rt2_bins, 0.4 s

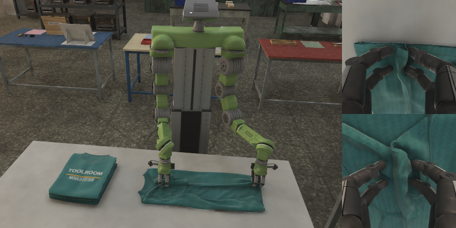R 437 -177 31, -1 0 -100, -99 12 0, 40, tips 18 -28 147, 18 28 146, -18 28 146, -18 -28 146. L 437 337 25, 0 -1 -100, 99 -12 0, 21, tips 18 20 146, 18 -17 146, -18 -17 145, -18 17 146. Base. Camera 1594 -169 1160, -86 2 -51, 1 100 1

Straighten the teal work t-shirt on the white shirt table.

0 143 127 132 128 128 128 174 128 128 128 128 128 128 128 128 128 128 128 128 137 126 133 128 128 128 160 128 138 128 128 116 129 128 116 129 128 140 128 128 128 128
